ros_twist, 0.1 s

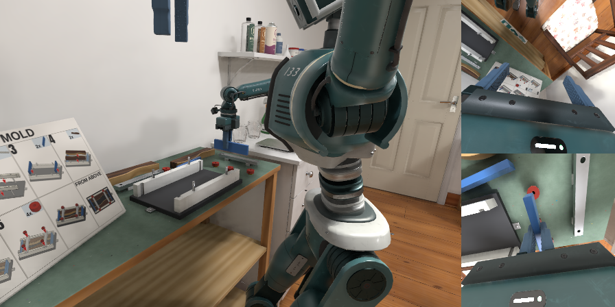R 277 -463 946, 0 0 -100, -49 -87 0, 11. L 331 252 1309, 0 0 -100, 0 100 0, 110. Base. Camera 223 721 1262, 3 -96 -28, -100 -4 4

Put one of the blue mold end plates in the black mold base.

right_twist: {linear: {x: 0.103, y: 0.233, z: -0.002}, angular: {x: 0.00, y: 0.00, z: 0.00}}
right_gripper: {position: 0.000}
left_twist: {linear: {x: 0.000, y: 0.000, z: 0.000}, angular: {x: 0.00, y: 0.00, z: 0.00}}
left_gripper: {position: 0.110}
cmd_vel: {linear: {x: 0.000, y: 0.000}, angular: {z: 0.00}}
